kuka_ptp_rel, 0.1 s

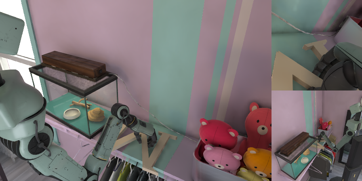R joints -40 19 118 -26 -107 38, 539 287 48, 2 9 -100, 98 -20 1, 24, tips 21 33 149, 27 77 150, 5 77 149, -17 76 145. Torso joints 840. Camera 270 -574 864, 21 85 -49, 97 -25 0

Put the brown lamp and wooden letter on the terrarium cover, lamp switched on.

PTP_REL {A1 -0.10, A2 0.07, A3 0.06, A4 -0.14, A5 -0.07, A6 -0.39}
GRIP(9.5)
